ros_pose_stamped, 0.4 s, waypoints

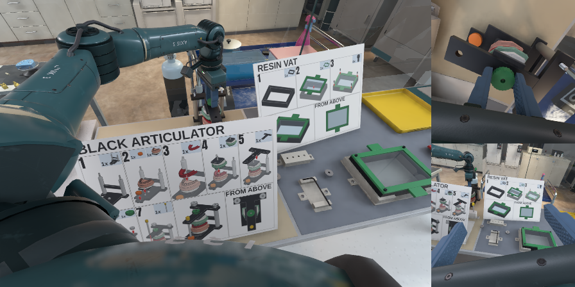R 289 -280 1264, 67 72 -18, 73 -59 35, 110. L 575 372 989, 0 -1 -100, 51 86 0, 30. Base. Head 33 47. Camera 96 43 1407, 57 37 -74, 55 -84 0
right_pose: {position: {x: 0.2885, y: -0.2795, z: 1.2643}, orientation: {x: -0.635, y: -0.431, z: -0.624, w: 0.146}}
right_gripper: {position: 0.1100}
left_pose: {position: {x: 0.5745, y: 0.3718, z: 0.9888}, orientation: {x: 0.262, y: 0.965, z: -0.002, w: 0.002}}
left_gripper: {position: 0.0304}
base: {forward: 0.0000, left: 0.0000, turn_left: 0.000}
head: {pan: 0.578, tilt: 0.828}

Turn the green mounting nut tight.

left_pose: {position: {x: 0.5745, y: 0.3718, z: 0.9848}, orientation: {x: 0.439, y: 0.899, z: -0.002, w: 0.002}}
left_gripper: {position: 0.0260}
base: {forward: 0.0000, left: -0.0002, turn_left: 0.000}
head: {pan: 0.576, tilt: 0.827}
